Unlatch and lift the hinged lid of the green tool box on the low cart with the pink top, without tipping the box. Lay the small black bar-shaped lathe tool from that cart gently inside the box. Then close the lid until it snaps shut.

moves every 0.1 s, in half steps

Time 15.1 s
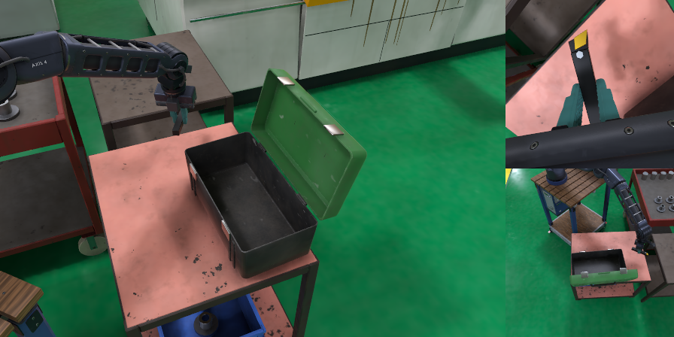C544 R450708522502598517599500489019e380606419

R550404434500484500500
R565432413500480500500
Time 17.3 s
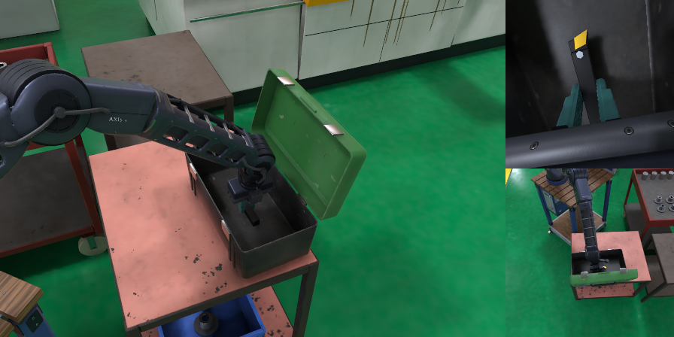C544 R501735455492598515590500544019e423600390

R500530500
hold
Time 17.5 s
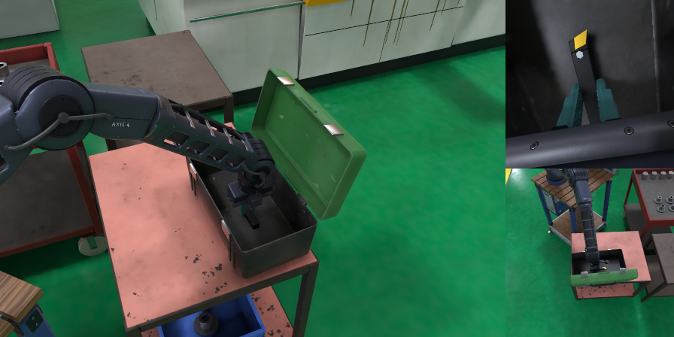C544 R501737455492598516590500544019e423603391

hold
hold
R499502498500500500524
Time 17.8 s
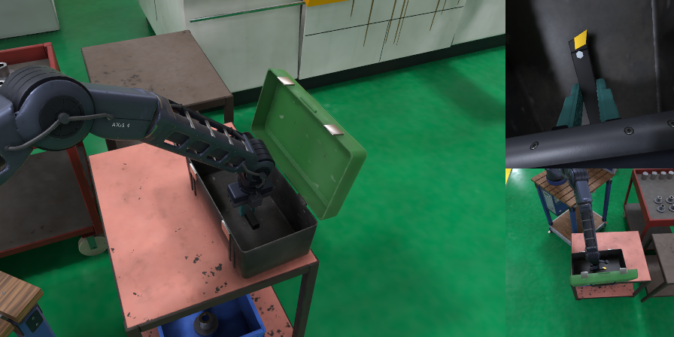C544 R501737455492598516590500544019e423603391

hold
hold
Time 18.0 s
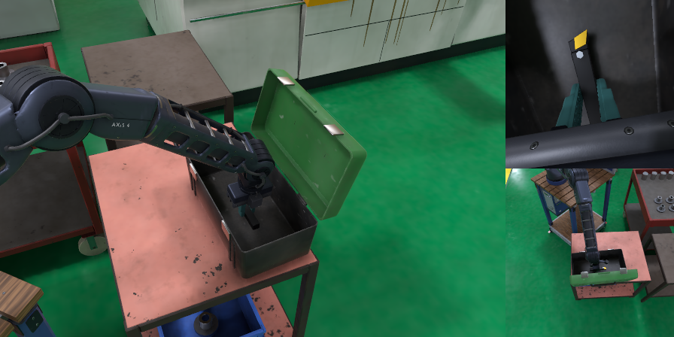C544 R501738455492598516590500544032e423603390

hold
R498500501
hold
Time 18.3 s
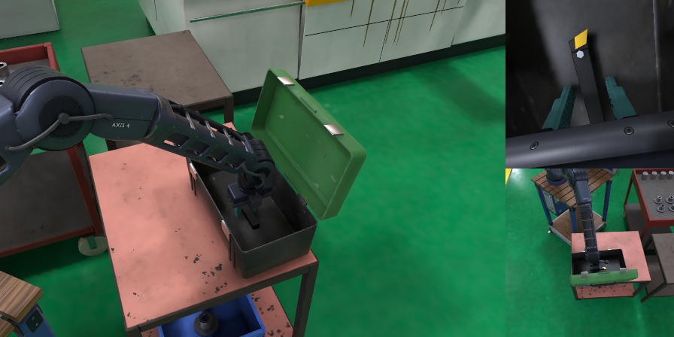C544 R501738455492598516590500544043e423603390

R498488501
R500468500
